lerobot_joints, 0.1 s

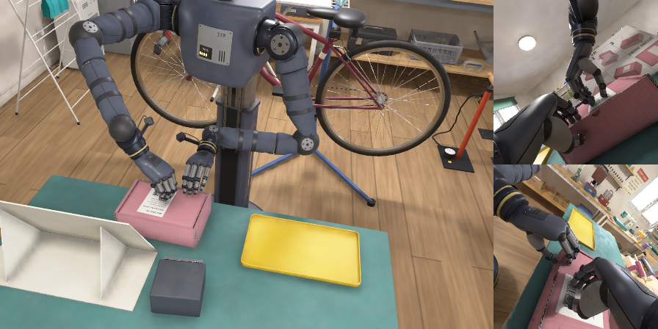R joints 94 12 -124 76 -39 31 120, 531 52 89, 1 1 -100, -3 100 1, 20, tips 15 30 124, 21 65 125, 4 65 125, -12 66 122, -27 68 109. L joints 11 27 -64 114 -60 -79 85, 474 107 72, 70 14 -70, -69 -15 -71, 23, tips 15 -28 125, 21 -65 125, 4 -66 125, -12 -66 122, -28 -68 109. Torso joints 787. Base. Camera 1345 619 969, -74 -28 -62, -41 91 7
{"right_j1.pos": 93.7, "right_j2.pos": 11.8, "right_j3.pos": -123.7, "right_j4.pos": 76.1, "right_j5.pos": -39.1, "right_j6.pos": 31.5, "right_j7.pos": 119.7, "right_grip.pos": 21, "right_thumb_x.pos": 14.6, "right_thumb_y.pos": 29.6, "right_thumb_z.pos": 123.7, "right_index_x.pos": 21.2, "right_index_y.pos": 64.6, "right_index_z.pos": 125.0, "right_middle_x.pos": 3.9, "right_middle_y.pos": 65.0, "right_middle_z.pos": 125.0, "right_ring_x.pos": -12.4, "right_ring_y.pos": 65.7, "right_ring_z.pos": 121.8, "right_little_x.pos": -27.4, "right_little_y.pos": 67.6, "right_little_z.pos": 109.0, "left_j1.pos": 10.6, "left_j2.pos": 27.2, "left_j3.pos": -63.6, "left_j4.pos": 114.3, "left_j5.pos": -59.9, "left_j6.pos": -78.9, "left_j7.pos": 84.6, "left_grip.pos": 24, "left_thumb_x.pos": 14.9, "left_thumb_y.pos": -28.2, "left_thumb_z.pos": 124.6, "left_index_x.pos": 21.3, "left_index_y.pos": -65.4, "left_index_z.pos": 125.5, "left_middle_x.pos": 4.2, "left_middle_y.pos": -66.5, "left_middle_z.pos": 125.2, "left_ring_x.pos": -12.2, "left_ring_y.pos": -65.8, "left_ring_z.pos": 122.0, "left_little_x.pos": -27.7, "left_little_y.pos": -67.9, "left_little_z.pos": 109.3, "t1.pos": 786.6, "forward.pos": 0.0, "left.pos": 0.0, "turn_left.pos": 0.0}

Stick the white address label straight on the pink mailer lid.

{"right_j1.pos": 93.7, "right_j2.pos": 13.1, "right_j3.pos": -124.0, "right_j4.pos": 79.1, "right_j5.pos": -40.9, "right_j6.pos": 30.1, "right_j7.pos": 121.5, "right_grip.pos": 10, "right_thumb_x.pos": 15.9, "right_thumb_y.pos": 38.1, "right_thumb_z.pos": 122.1, "right_index_x.pos": 21.2, "right_index_y.pos": 60.8, "right_index_z.pos": 123.9, "right_middle_x.pos": 3.9, "right_middle_y.pos": 63.7, "right_middle_z.pos": 125.0, "right_ring_x.pos": -12.4, "right_ring_y.pos": 65.8, "right_ring_z.pos": 121.8, "right_little_x.pos": -27.4, "right_little_y.pos": 67.7, "right_little_z.pos": 109.0, "left_j1.pos": 10.8, "left_j2.pos": 27.2, "left_j3.pos": -63.4, "left_j4.pos": 114.1, "left_j5.pos": -59.1, "left_j6.pos": -78.7, "left_j7.pos": 84.5, "left_grip.pos": 23, "left_thumb_x.pos": 14.9, "left_thumb_y.pos": -27.7, "left_thumb_z.pos": 124.8, "left_index_x.pos": 21.2, "left_index_y.pos": -64.9, "left_index_z.pos": 125.4, "left_middle_x.pos": 4.3, "left_middle_y.pos": -64.5, "left_middle_z.pos": 125.1, "left_ring_x.pos": -12.2, "left_ring_y.pos": -65.8, "left_ring_z.pos": 121.9, "left_little_x.pos": -27.8, "left_little_y.pos": -67.9, "left_little_z.pos": 109.2, "t1.pos": 784.8, "forward.pos": 0.1, "left.pos": 0.0, "turn_left.pos": 0.0}
